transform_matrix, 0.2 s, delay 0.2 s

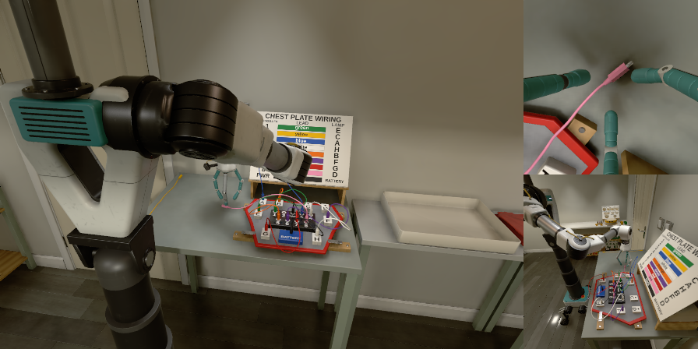R 585 -82 897, 1 3 -100, 99 11 2, 50, tips 0 -31 199, 27 15 200, -27 16 200. Base. Camera -415 -365 1549, 88 12 -46, 14 -99 2
matrix: -0.106 0.994 0.014 0.585 0.994 0.106 0.026 -0.082 0.024 0.017 -1.000 0.897; gripper: 0.050; thumb: 0.000 -0.031 0.199; index: 0.027 0.015 0.200; middle: -0.027 0.016 0.200
base: 0.000 0.000 0.000

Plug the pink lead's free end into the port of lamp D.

matrix: -0.267 0.964 0.007 0.585 0.963 0.267 0.027 -0.080 0.024 0.014 -1.000 0.896; index: 0.027 0.016 0.200
